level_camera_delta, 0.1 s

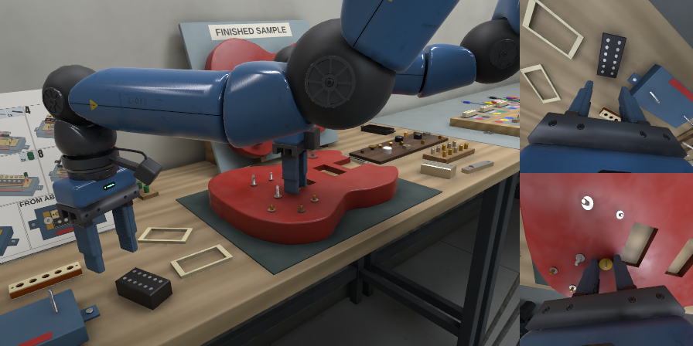R 58 277 679, 0 100 0, 48 0 87, 28. L -227 281 459, 0 100 0, -50 0 -86, 48. Base. Camera 340, -2 35 94, 100 5 0

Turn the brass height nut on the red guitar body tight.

R501500500500489500486 L500500500
